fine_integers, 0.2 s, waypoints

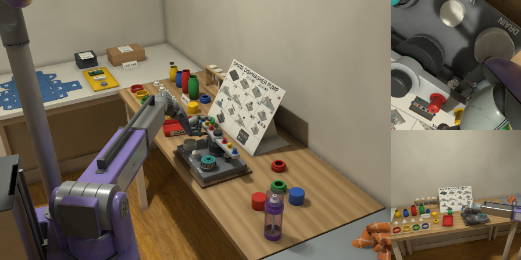R 540 617 961, 98 3 -17, -17 0 -98, 27, tips 15 16 122, 15 79 123, 6 36 87, -9 31 78, -18 32 70. Base. Camera 105 -895 1856, 21 84 -50, 96 -27 -5
54010,61700,96060,-13478,13164,-10997,2690,1465,1561,12245,1521,7933,12307,627,3570,8663,-877,3130,7827,-1797,3188,6969,0,0,0

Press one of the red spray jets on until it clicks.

54481,59544,96063,-13478,13173,-11010,2288,1565,1835,12244,1520,7640,12308,664,3574,8705,-829,3158,7790,-1754,3214,6991,0,-4,1
